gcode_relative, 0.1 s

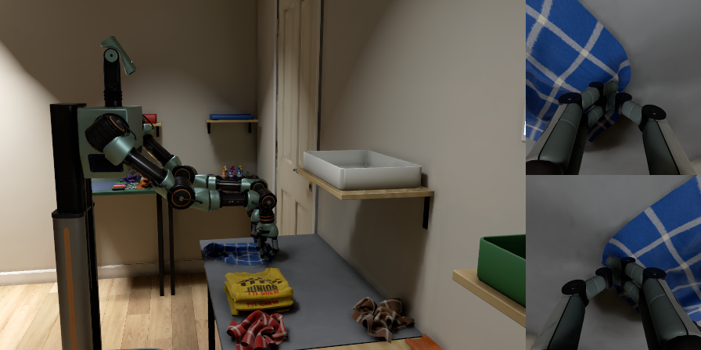R 626 -95 780, 6 7 -100, -79 62 0, 0, tips 0 2 144, 12 -1 144, -12 -1 146. L 619 80 782, 5 -7 -100, 83 55 0, 0, tips 0 -1 143, 12 -2 145, -12 1 146. Base. Camera 431 -1788 1413, 10 98 -18, 100 -10 1

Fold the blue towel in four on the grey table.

T1 G91 G1 X0.0 Y-0.3 Z5.5
T2 G91 G1 X0.1 Y0.2 Z5.5
